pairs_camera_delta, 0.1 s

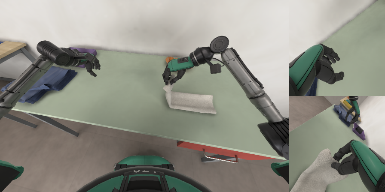R 122 -69 475, -14 58 80, -98 -22 -1, 3, tips 16 37 124, 21 56 127, 9 54 127, -13 47 121, -28 49 110. L -266 -139 532, 1 47 88, -8 88 -46, 36, tips 15 -21 124, 21 -72 126, 4 -72 125, -13 -72 122, -28 -75 109. Base. Head 0 46. Camera 1289, 0 -60 -80

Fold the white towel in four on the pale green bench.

R: position x=+2 y=-1 z=-2 rotation rx=+0.0 ry=-0.2 rz=+0.2 grip=-3 thumb thumb_x=+5 thumb_y=+43 thumb_z=-26 index index_x=-2 index_y=-28 index_z=-14 middle middle_x=-5 middle_y=-16 middle_z=-9 ring ring_x=+0 ring_y=+0 ring_z=+0 little little_x=+0 little_y=+0 little_z=+0 | L: position x=+0 y=+0 z=+0 grip=-1 thumb thumb_x=+0 thumb_y=+0 thumb_z=+0 index index_x=+0 index_y=+0 index_z=+0 middle middle_x=+0 middle_y=+0 middle_z=+0 ring ring_x=+0 ring_y=+0 ring_z=+0 little little_x=+0 little_y=+0 little_z=+0 | base forward=+0 left=+0 turn_left=+0.0
